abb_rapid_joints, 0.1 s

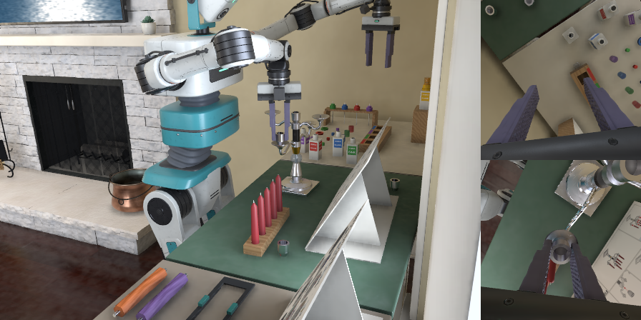R joints 106 16 -97 115 -77 81 -16, 328 -10 1004, 0 0 -100, 93 38 0, 28. L joints 122 50 -111 53 -76 106 -112, 520 480 1159, 0 0 -100, -92 39 0, 70. Torso joints 398. Base. Camera 857 -1291 1426, -44 83 -34, 89 45 -5
T_ROB_R: MoveAbsJ [106.2,16.2,-97.5,114.6,-76.9,80.9,-15.8], vmax, fine, tool0;
T_ROB_R: g_MoveTo 27.7;
T_ROB_L: MoveAbsJ [122.5,50.0,-110.8,53.2,-76.4,106.2,-111.7], vmax, fine, tool0;
T_ROB_L: g_MoveTo 69.6;
Set_torso [397.9];
Set_base [0.0,0.0,0.0];

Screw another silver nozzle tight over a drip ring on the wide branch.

T_ROB_R: MoveAbsJ [108.1,16.1,-99.5,114.9,-75.9,78.8,11.4], vmax, fine, tool0;
T_ROB_R: g_MoveTo 16.7;
T_ROB_L: MoveAbsJ [122.4,50.1,-110.8,53.3,-76.4,106.1,-111.6], vmax, fine, tool0;
Set_torso [398.8];
Set_base [-0.1,0.0,0.0];
